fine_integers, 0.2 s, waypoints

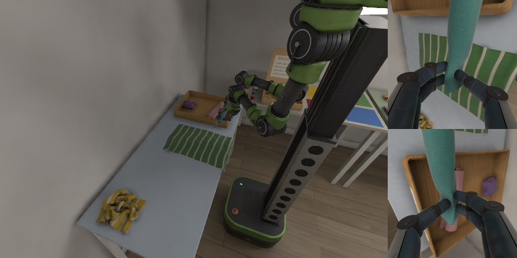R 400 -288 976, 57 1 -82, 82 0 57, 3, tips 0 -11 144, 12 10 147, -12 10 147. L 398 -101 978, 57 0 -82, -82 0 -57, 7, tips 0 11 144, 12 -14 147, -12 -14 147. Base. Camera 212 902 1760, 27 -70 -66, -93 -36 0
39984,-28828,97638,18766,18762,5987,346,0,-1063,14388,1152,994,14691,-1151,992,14659,39836,-10060,97759,-18755,18713,-5842,744,0,1086,14373,1151,-1365,14693,-1152,-1370,14671,0,0,0

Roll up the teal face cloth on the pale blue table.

39983,-29535,97668,18725,18813,5855,0,0,61,13885,1151,-117,14230,-1152,-77,14173,39837,-10763,97710,-18769,18756,-5870,49,0,-244,13732,1151,-16,14107,-1152,-128,14123,21,-28,1
